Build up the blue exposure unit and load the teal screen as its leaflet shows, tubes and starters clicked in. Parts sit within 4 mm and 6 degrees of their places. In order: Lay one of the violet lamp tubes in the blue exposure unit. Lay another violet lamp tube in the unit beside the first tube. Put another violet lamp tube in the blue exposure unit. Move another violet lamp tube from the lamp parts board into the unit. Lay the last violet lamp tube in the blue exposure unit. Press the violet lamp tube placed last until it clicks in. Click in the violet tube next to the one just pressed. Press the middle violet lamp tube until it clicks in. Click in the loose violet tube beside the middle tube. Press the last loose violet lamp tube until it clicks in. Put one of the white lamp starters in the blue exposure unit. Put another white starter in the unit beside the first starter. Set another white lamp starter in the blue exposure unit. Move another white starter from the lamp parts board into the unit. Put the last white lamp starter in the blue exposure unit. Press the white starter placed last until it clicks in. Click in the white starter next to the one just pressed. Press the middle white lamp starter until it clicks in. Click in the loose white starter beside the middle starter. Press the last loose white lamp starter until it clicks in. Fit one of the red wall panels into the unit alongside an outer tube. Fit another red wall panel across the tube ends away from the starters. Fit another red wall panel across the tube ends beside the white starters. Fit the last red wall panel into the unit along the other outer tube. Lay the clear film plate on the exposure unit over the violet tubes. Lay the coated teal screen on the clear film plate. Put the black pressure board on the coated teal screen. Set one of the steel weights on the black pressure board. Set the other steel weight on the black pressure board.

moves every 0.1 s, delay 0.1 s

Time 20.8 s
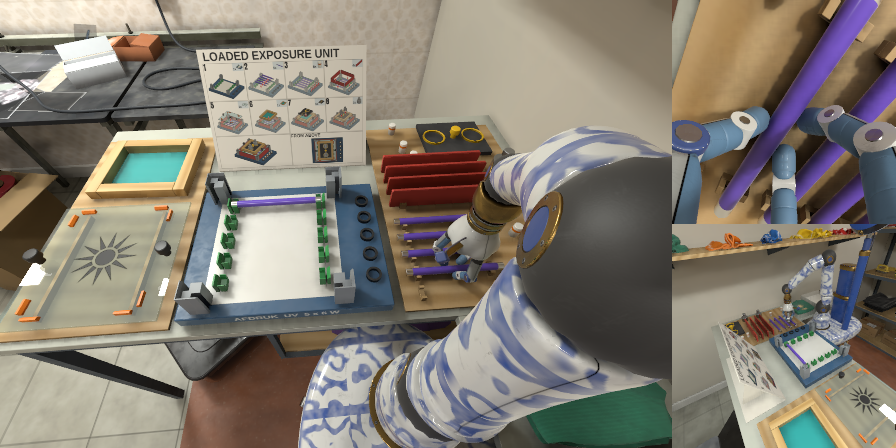C554 R565638326500600500493500600023t500480647i516510647m483510647e535530267 E495553

Rt500520490i478487485m522487486
R500500500t500530483i469481475m530482475
Rt500533478i470480471m529481471
Ri475481476m525482476
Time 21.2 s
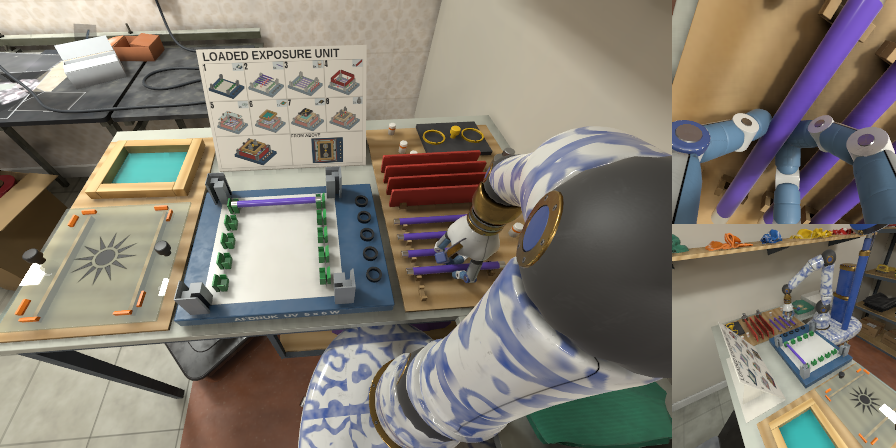C554 R565638326500600500493500600008t500482646i505507641m494507642e535530267 E495553

R500497500t500531480i477482479m523483479
R500484501t500530481i478482480m523483480
R497471501m522483480
R486466504499500500500i479482481m522483481
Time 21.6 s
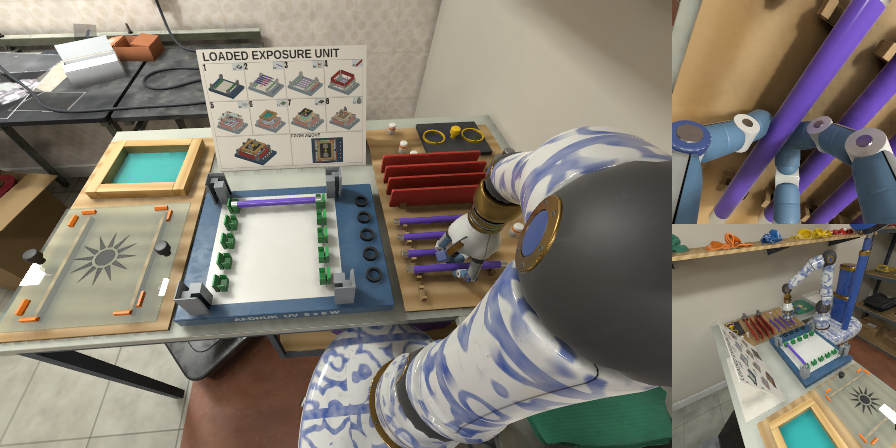C554 R565635326500600500493500600007t500483646i505507641m494507641e534530265 E495553

R474469509m521483481
R463480512t500529482i480482482m521483482
R455492513e493501498
R451498514
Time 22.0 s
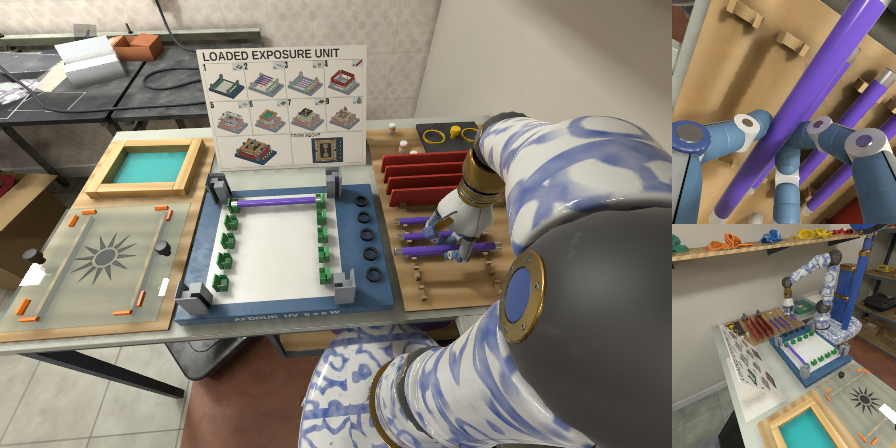C554 R554623329501600500493500600007t500483646i505507641m494507641e530530259 E495553

R451499514i481482482m520483482
R452499514
R452499515t500528483i482482484m519483484
R452499515
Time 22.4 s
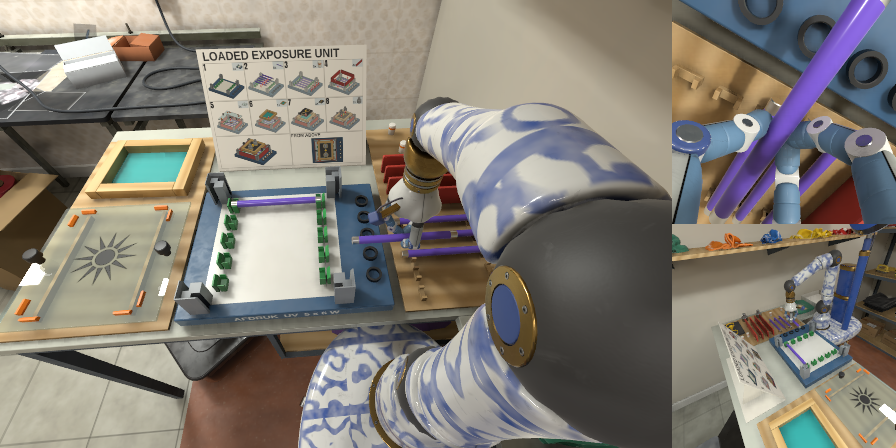C554 R533622336501600500493500600007t500483646i505507641m494507642e529530261 E495553

R452499514500500501500
R452499514i483482484m518483484
R451499515t500527484i484482485m517483485
R451499515i485482486m516484486
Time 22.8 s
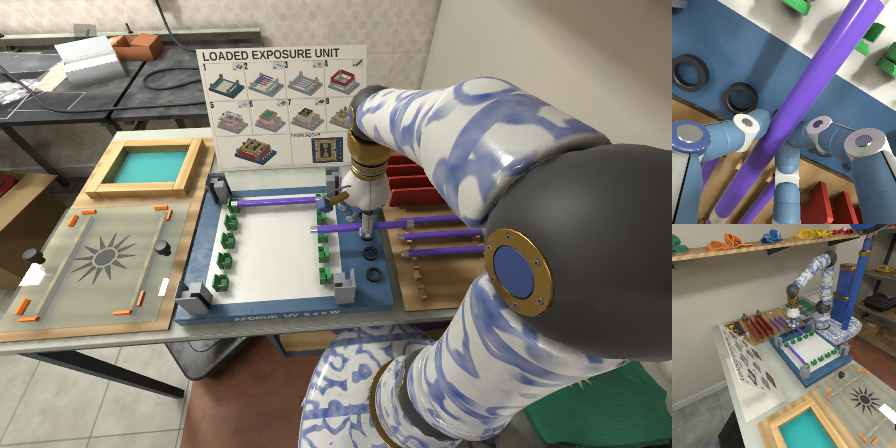C554 R513621342501600500493500600007t500482646i505507642m494506642e531530270 E495553

R452499515t500526484i485483486m515484486
R452498515500500501500t500526485i486483487m514484487
R452499515
R452500514i487483488m514485488e495513540
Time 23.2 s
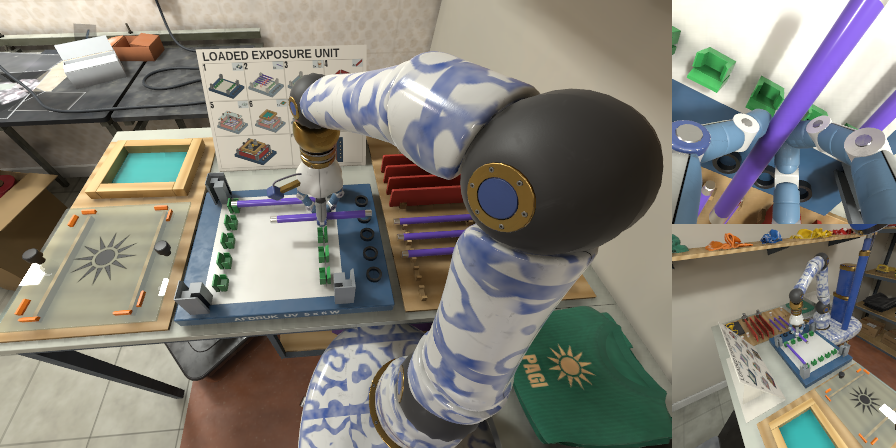C554 R491620349501600500493500600007t500482646i505506642m494506642e532533285 E495553

R454502514500500501500
R462508512
R472513508t500525485i488484489m512485489
R485510504
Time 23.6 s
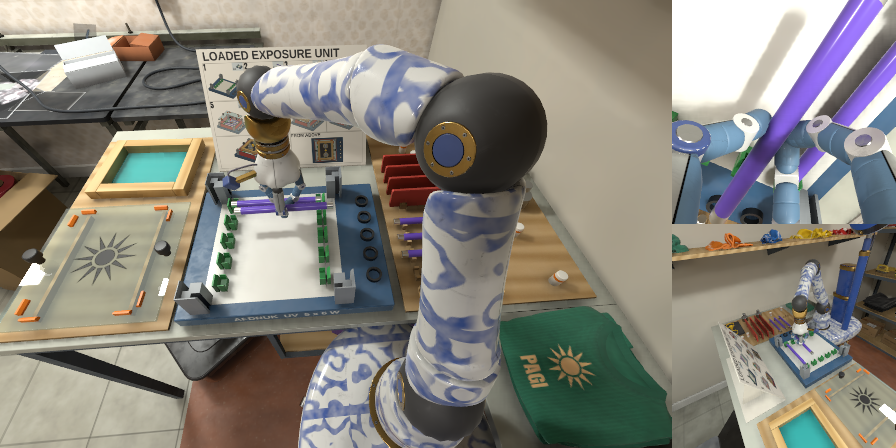C554 R472622355501600499493501600007t500482646i505506642m494506642e528539302 E495553

hold
hold
hold
R500506500502499501500
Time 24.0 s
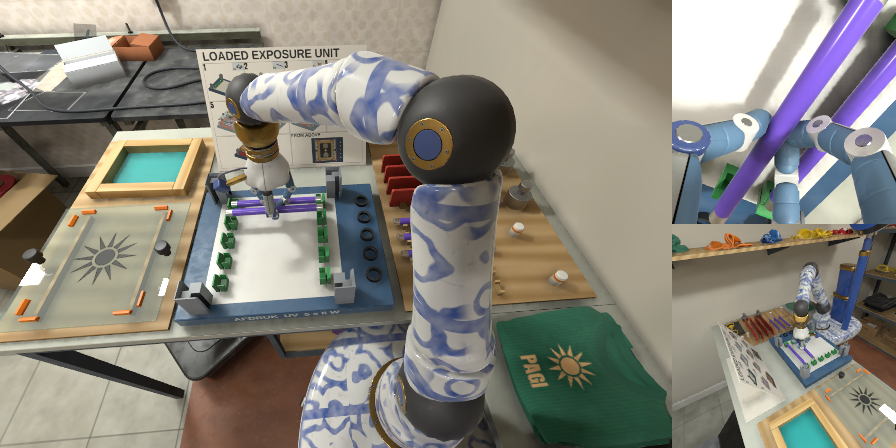C554 R468624357500600500493500600007t500482646i505506642m494506642e526541305 E495553

R499512499503499502500
R499512499t500526484i489483489
R500510499
R500509499
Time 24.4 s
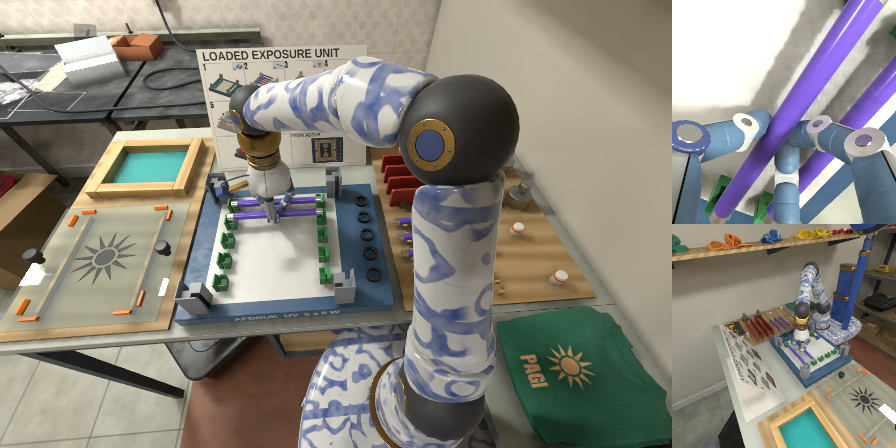C554 R468628357499600503492497600007t500482646i505506642m494506642e526541305 E495553

R500507500
Rm511485490
hold
R500500500
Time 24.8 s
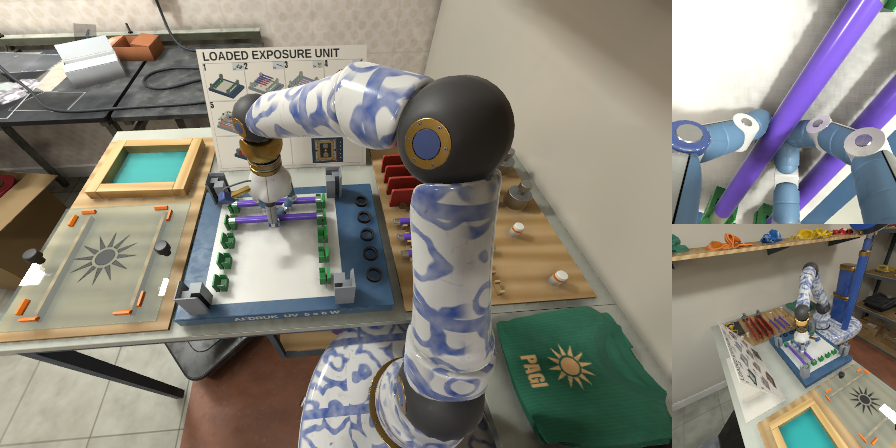C554 R468631357498600502492497600007t500482646i505506642m494506642e526541306 E495553

hold
Rt500521489i490491493m508488493
Rt500507497i497495498m503496498
R500499500t500499500i501500500m499500500
Rt500499500i501500500m499500500
Rt500499500i502500500m499501500
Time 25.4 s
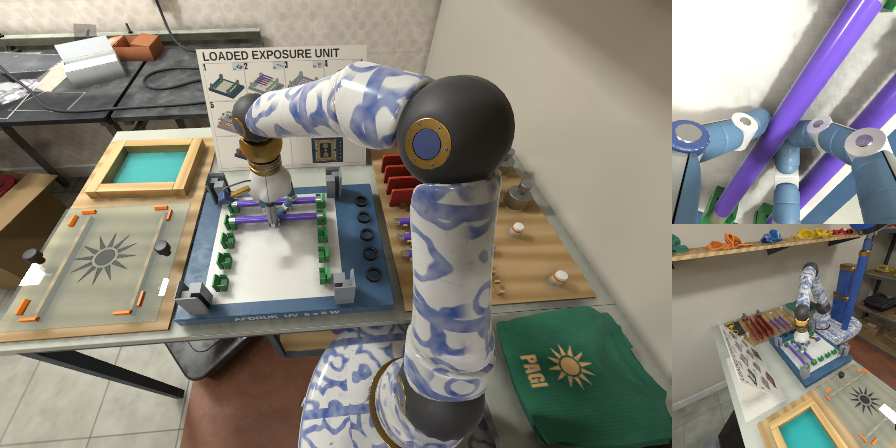C554 R468631357498600502492497600010t500480647i506507643m493507643e526541305 E495553

Rt500499500i502501500m498501500
Rt500495499i508503501m493503501
R500497500t500488499i518508502m484507502
R501493500t500490500i517507503m485507503
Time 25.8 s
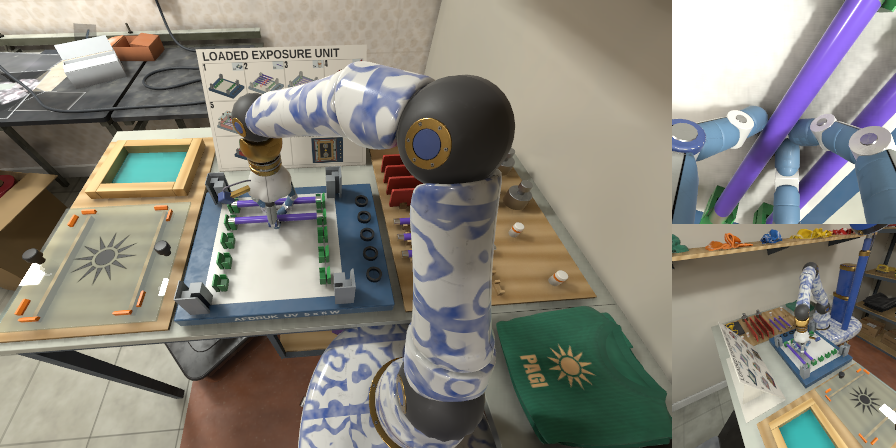C554 R468631357498600502492497600016t500477647i509509643m490508643e526541305 E495553

R505483499t500495500m489505502
R512474498i506502502m494502502
R527479496t500501500m497501501
R542490494
